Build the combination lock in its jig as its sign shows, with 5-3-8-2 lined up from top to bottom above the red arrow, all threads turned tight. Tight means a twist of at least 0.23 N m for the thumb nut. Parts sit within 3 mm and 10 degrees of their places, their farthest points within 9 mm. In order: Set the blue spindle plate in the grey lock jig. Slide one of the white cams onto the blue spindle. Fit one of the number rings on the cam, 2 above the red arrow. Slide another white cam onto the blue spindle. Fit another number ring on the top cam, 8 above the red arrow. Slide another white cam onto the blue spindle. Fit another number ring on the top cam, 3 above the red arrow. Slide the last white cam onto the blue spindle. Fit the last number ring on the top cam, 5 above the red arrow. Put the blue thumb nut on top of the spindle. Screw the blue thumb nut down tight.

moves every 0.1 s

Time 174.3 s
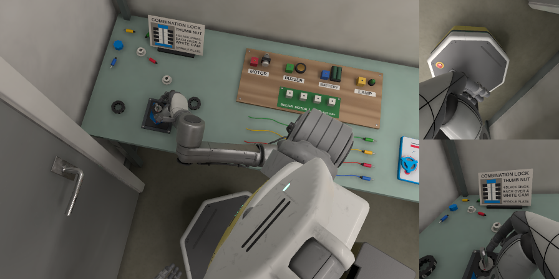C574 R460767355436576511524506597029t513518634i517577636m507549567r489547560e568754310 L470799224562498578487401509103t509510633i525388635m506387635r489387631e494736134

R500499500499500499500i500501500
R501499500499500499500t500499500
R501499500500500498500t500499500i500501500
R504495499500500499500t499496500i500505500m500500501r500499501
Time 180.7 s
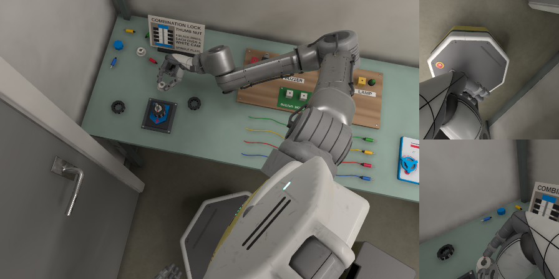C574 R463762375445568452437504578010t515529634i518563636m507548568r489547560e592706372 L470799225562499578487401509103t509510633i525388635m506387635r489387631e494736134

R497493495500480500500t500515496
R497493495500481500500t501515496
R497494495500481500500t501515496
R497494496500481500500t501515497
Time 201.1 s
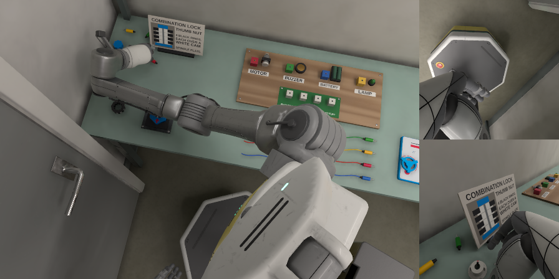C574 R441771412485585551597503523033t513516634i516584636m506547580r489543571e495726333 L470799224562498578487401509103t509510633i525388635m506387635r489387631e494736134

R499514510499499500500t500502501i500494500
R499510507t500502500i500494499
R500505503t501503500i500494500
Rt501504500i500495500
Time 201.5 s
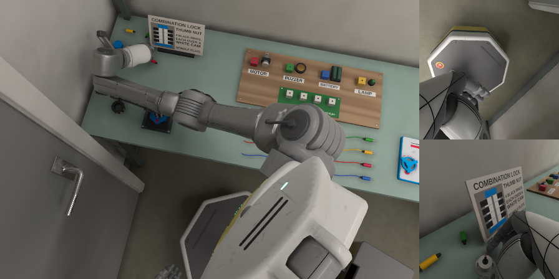C574 R440776415485585550597503524028t513518634i516577635m506547580r489543571e493723335 L470799224562498578487401509103t509510633i525388635m506387635r489387631e494736134

Rt501504500i500496500
Rt501504500i500494500
Rt501505500
Rt501504500i500495500
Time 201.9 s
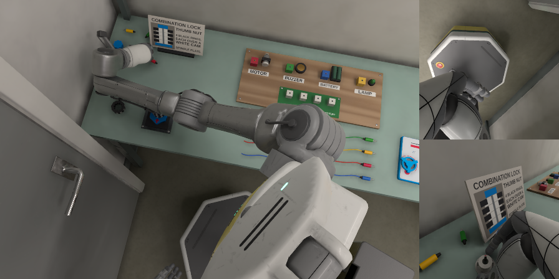C574 R440776415485585550597503524019t514523634i517571636m506547580r489543571e493723335 L470799224562498578487401509103t509510633i525388635m506387635r489387631e494736134

Rt501504500i500494500
Rt501504500i500494500
Rt501504500i501494500
Rt501504500i501494500
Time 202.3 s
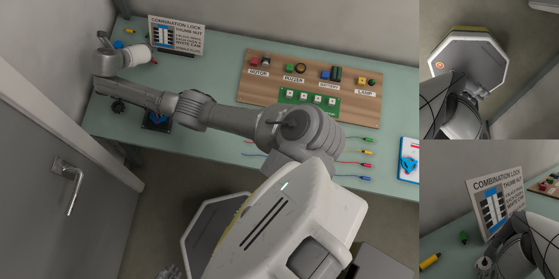C574 R440776415485585550597503524012t515528634i517565636m506547580r489543571e493723335 L470799224562498578487401509103t509510633i525388635m506387635r489387631e494736134

Rt500502500i500496499
Rt501508498i501492497m500500498r500500499
Rt501514497i502487495m500500496r500500497
Rt501515496i502487495
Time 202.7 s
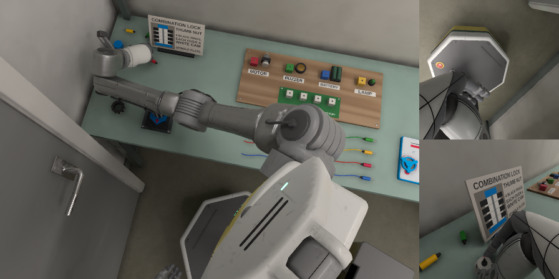C574 R440776415485585550597503524010t515528634i517563636m507547578r489543570e493723335 L470799224562498578487401509103t509510633i525388635m506387635r489387631e494736134

Rt501516496i502485495m500500497r500500497
Rt501516496m500500497r500500497
Rt501516496m500500497r500500497
R501495500500496500500t501516496m500500497r500501497
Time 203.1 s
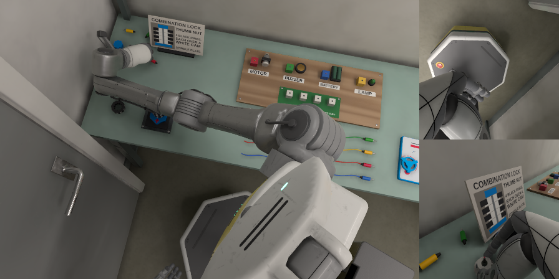C574 R440776415485585550597503524010t515529634i517562636m507548574r489543566e493723335 L470799224562498578487401509103t509510633i525388635m506387635r489387631e494736134

R502488500500489500500t501516496m500500497r500501497
R504484499500482500500t501516496m500500497r500501497
R506484496500476500500t501516496m500500497r500501497
R507487493500472501500t501516496m500500497
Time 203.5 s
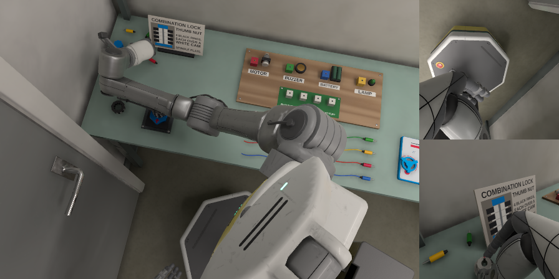C574 R440770414473585545588503546010t515529634i517562636m507548570r489545562e504733334 L470799224562498578487401509103t509510633i525388635m506387635r489387631e494736134

R507490491501470501500t501516496m500501497r500501499e548526499
R507492488501470500500t501516496r500501499e548521502
R507493486500471500500t501516496e546517503
R507494485500471500500t501516496e544514503
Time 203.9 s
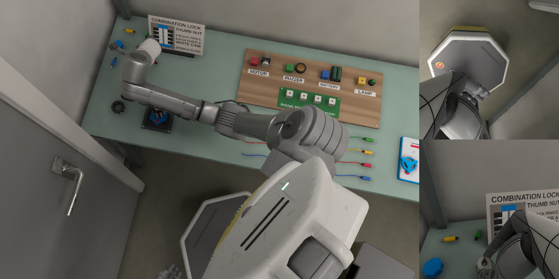C574 R442767408457585530561503579011t515529634i517562636m507549568r489546560e525743334 L470799224562498578487401509103t509510633i525388635m506387635r489387631e494736134

R507494486500471501500t501516496e544510505
R507494486500471501500t501516496e543506509
R507494486499471500500t501516496
R507495486499470500500t501516496
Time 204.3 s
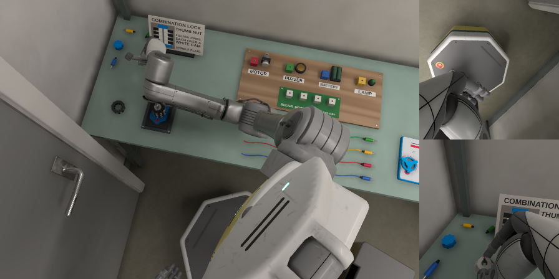C574 R444765401449585509522503597011t515529634i517562636m507549568r489546560e542746337 L470799224562498578487401509103t509510633i525388635m506387635r489387631e494736134

R506494487500470501500t501516496
R506494487500471501500t501516496e538488523
R505494486499471501500t501516496
R505494486499471500500t501516496
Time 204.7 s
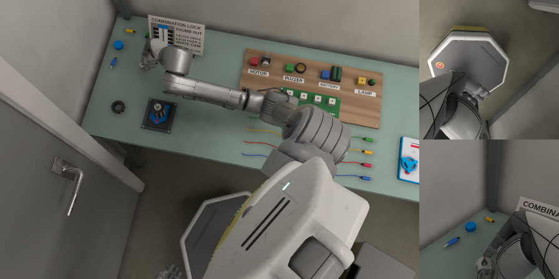C574 R446763394449585487479503598011t515529634i517562636m507549568r489546560e558741346 L470799224562498578487401509103t509510633i525388635m506387635r489387631e494736134

R505493487499470500500t501516496
R505493487499470501500t501516496
R505493486499471501500t501516496
R504493486499471500500t501516496
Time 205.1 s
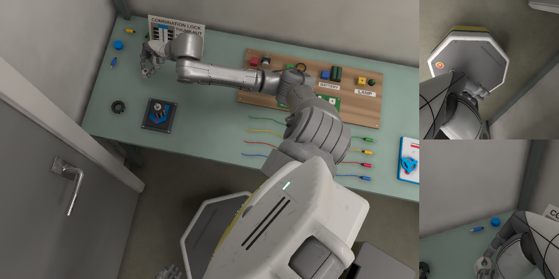C574 R448760387460585466440503580011t515529634i517562636m507549568r489546560e569731359 L470799225562498578487401509103t509510633i525388635m506387635r489387631e494736134

R504493486499471500500t501516496
R504493486499471500500t501516496
R503492486499471500500t501516496
R502492486499471501500t501516496
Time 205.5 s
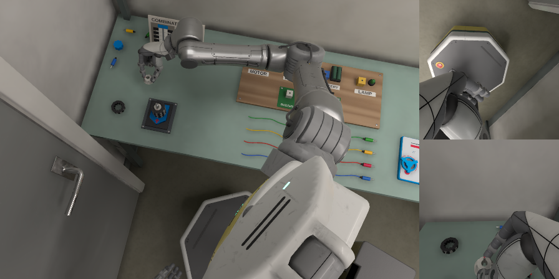C574 R451758380478585453412503547011t515529634i517562636m507549568r489546560e571716372 L470799225562498578487401509103t509510633i525388635m506387635r489387631e494736134

R503493486499471500500t501516496
R503492485500471500500t501516496
R502491485500471500500t501516496
R502492484499471500500t501516496
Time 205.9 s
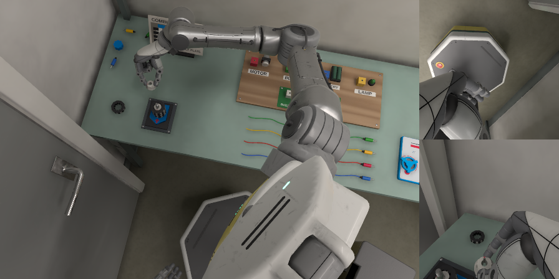C574 R453756373499585448400503506011t515529634i517562636m507549568r489546560e564708379 L470799225562499578487401509103t509510633i525388635m506387635r489387631e494736134

R501492484499471500500t501516496
R501493483500471500500t501516496
R502493483500470499500t501516496
R502492483500470499500t501516496
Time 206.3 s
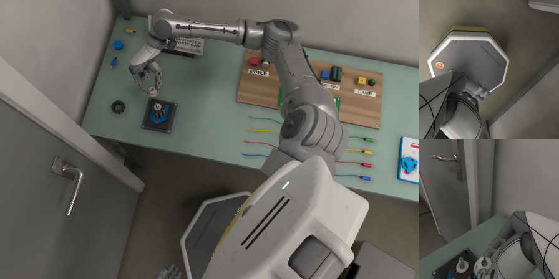C574 R455754366521585452407503464011t515529634i517562636m507549568r489546560e551706381 L470799225562499578487401509103t509510633i525388635m506387635r489387631e494736134

R502492482499471500500t501516496
R502493482500471500500t501516496
R503494481500471499500t501516496e464493499
R502496482500472499500t501516496e466492498
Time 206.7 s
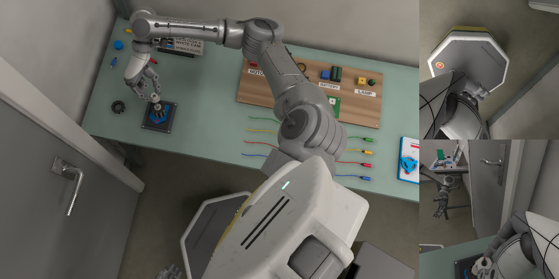C574 R457752358539585465430502428011t515529634i517562636m507549568r489546560e538704380 L470799225562499578487401509103t509510633i525388635m506387635r489387631e494736134

R502498485500475499500t501516496e469495496
R502499489500482500500t501516496e477498496
R501499495t501516496
R501499498500498500500t501516496
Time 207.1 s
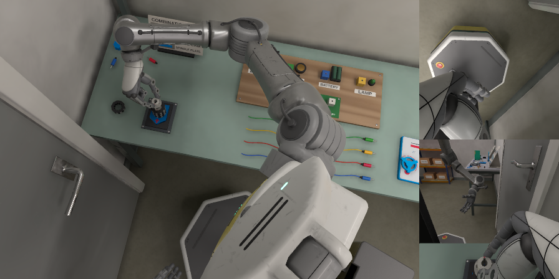C574 R458752354547585476451503413011t515529634i517562636m507549568r489546560e530702379 L470799224562498578487401509103t509510633i525388635m506387635r489387631e494736134

Rt501516496
Rt501516496
R501501500t501516496
R501505500t501516496
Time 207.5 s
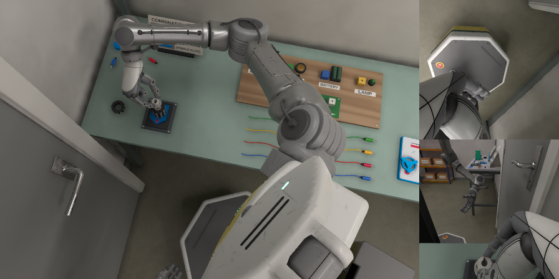C574 R458752354547585477452503412011t515529634i517562636m507549568r489546560e529702379 L470799224562498578487401509103t509510633i525388635m506387635r489387631e494736134

R502509499t501516496
R501510499t501516496
R501510500t501516496
R501510500t501516496
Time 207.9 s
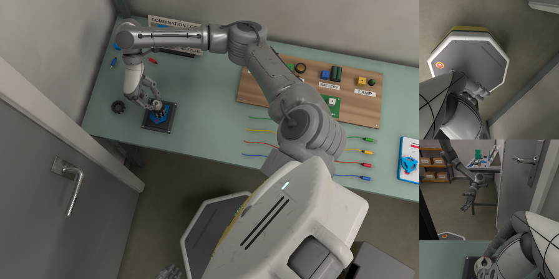C574 R458756354547585476452503413011t515529634i517562636m507549568r489546560e529704378 L470799224562498578487401509103t509510633i525388635m506387635r489387631e494736134

R501509499t501516496
R501508499t501516496
R501506500t501516496
Rt501516496
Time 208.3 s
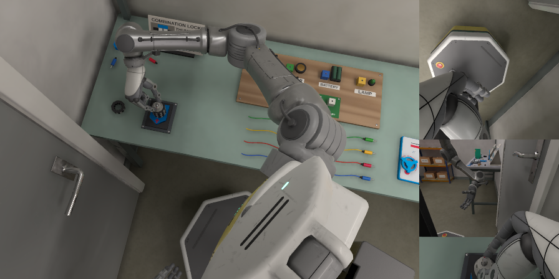C574 R458760354547585476452502413011t515529634i517562636m507549568r489546560e529706377 L470799225562498578487401509103t509510633i525388635m506387635r489387631e494736134

Rt501516496
Rt501516496
Rt501516496
Rt500508498i501493498
Rt500501500i500499500
R501499499501500501500t500499500i500501500
hold
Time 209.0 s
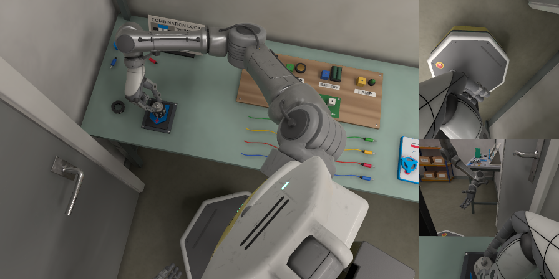C574 R458760354546585477452503413013t515528634i517564636m507549568r489546560e529706377 L470799225562498578487401509103t509510633i525388635m506387635r489387631e494736134

R501499499501500501500t500499500i500501500
R501499499500500502500
R499495500t499496499i499505499m500500501r500500501
R496490502t499493499i499511499m500501504r500498505
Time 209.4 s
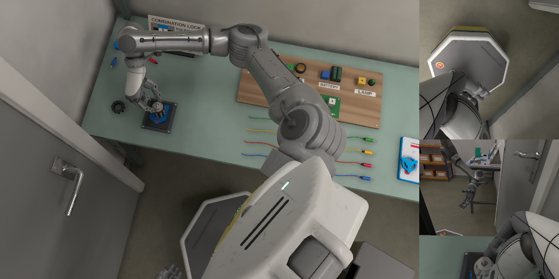C574 R458760354545586477452502413015t514526634i517565636m507549568r489546560e530706377 L470799225562498578487401509103t509510633i525388635m506387635r489387631e494736134

R492485505500505499500t498491500i499514500m500498507r500499506
R489485508499514498500t499491500i500514500m500498508r500499506
R485490511498521497500t498490500i500512500m500499506r500499506
R483498513497525496500t498490500i500511500m500500505
